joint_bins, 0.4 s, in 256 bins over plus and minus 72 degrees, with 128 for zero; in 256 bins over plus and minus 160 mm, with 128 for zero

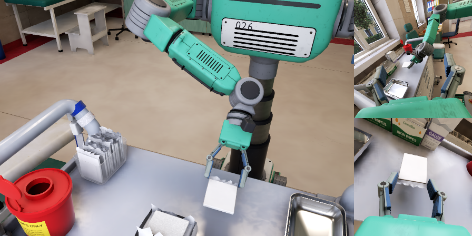R joints 99 3 62 93 43 69 99, 613 23 929, 78 2 -62, 13 -98 13, 68. L joints 123 97 60 136 -21 -24 107, 392 270 1157, 45 -89 -7, -89 -44 -7, 116. Torso joints 317. Base. Camera 1132 122 1443, -77 -32 -55, -39 92 0

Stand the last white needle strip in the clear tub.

151 138 119 138 148 115 67 128 128 128 128 128 128 128 128 255 128 128 128 128
